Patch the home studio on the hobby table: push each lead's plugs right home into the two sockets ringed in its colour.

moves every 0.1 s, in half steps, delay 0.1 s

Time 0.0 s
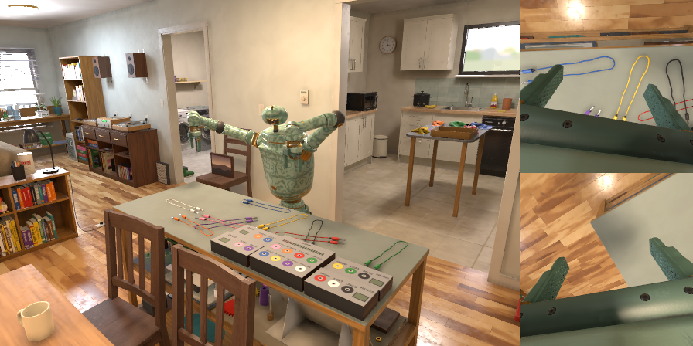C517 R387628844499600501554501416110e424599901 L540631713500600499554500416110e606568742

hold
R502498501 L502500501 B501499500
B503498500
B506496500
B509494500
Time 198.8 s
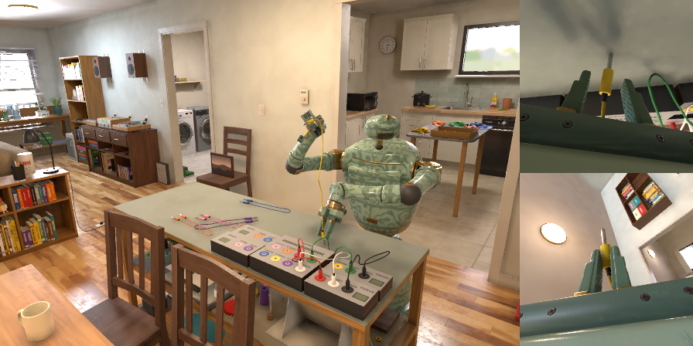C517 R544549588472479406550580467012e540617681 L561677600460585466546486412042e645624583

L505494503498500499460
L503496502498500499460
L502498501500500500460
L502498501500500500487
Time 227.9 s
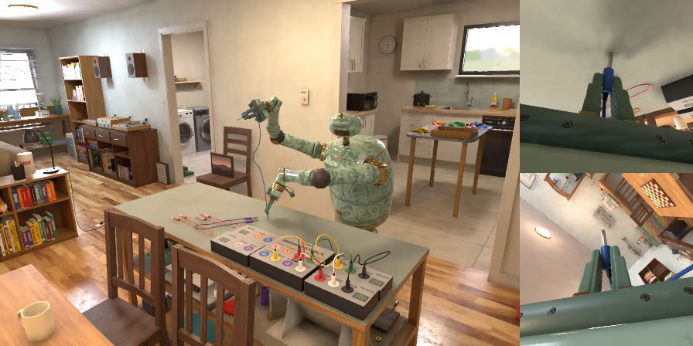C517 R477553680428518433550581468013e523595767 L501677677452586483496478402013e563617624

hold
hold
R501500503 L500494500
R495514518503502495500 L502478494502498501500
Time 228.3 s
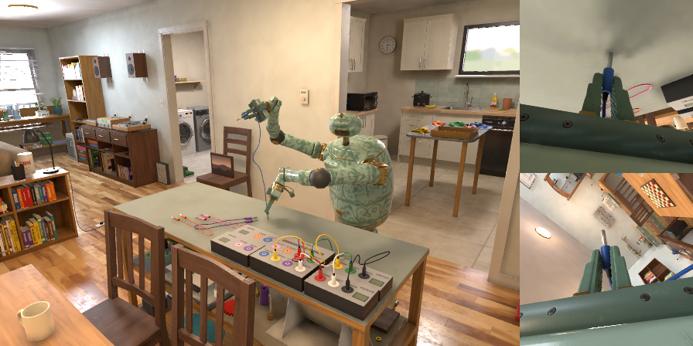C517 R477553680428518433550581468013e524595767 L501677677452586483496478402013e563617624

R492534535508506488500 L504456483505494503500
R491560551510512480500 L509438460505492503500
R490580560515516474500 L514430438505492503500
R494592558515518469500 L516432424508492503500
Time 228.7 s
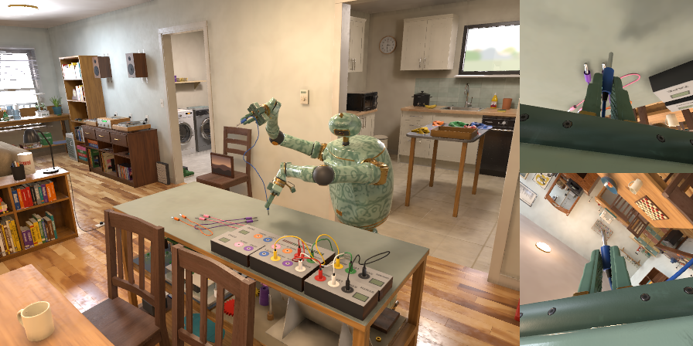C517 R475563689427529438556577469013e523597773 L503667670451585484500481402013e565612620

R499594549512518467500 L517438418507492504500
R502596544510518466500 L518440414505492503500
R504596541508516465500 L518444414505492503500
R508594536506516466500 L517446411505492503500
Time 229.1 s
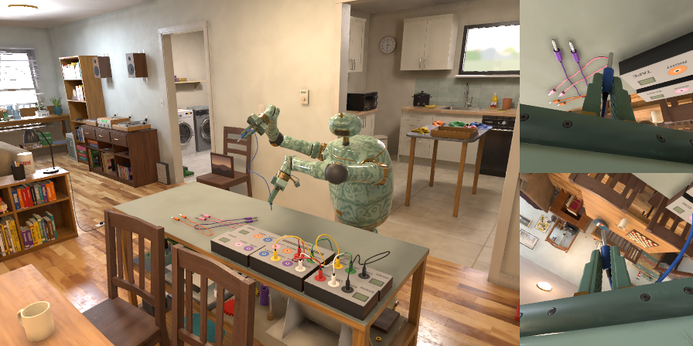C517 R474584699429551451569564466013e523601781 L506653652449585485506487401013e576606605

R511592531503516466500 L518450409505492503500
R513590528498518466500 L518450409505492503500
R514586526496518466500 L518452409505492503500
R514584523495516468500 L518454409505492503500
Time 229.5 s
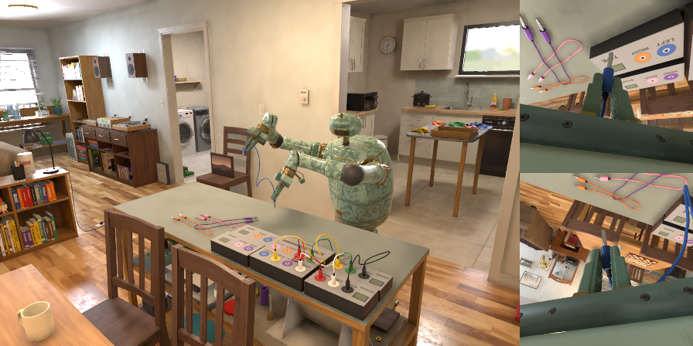C517 R476604706438567460578545456013e523606788 L510642633447584486512491401013e589604593

R514580519493516467500 L516456408507490504500
R515574514488516466500 L516456408506490506500
R516566513486516470500 L518460414506490506500
R515556510485516471500 L514468435507490504500
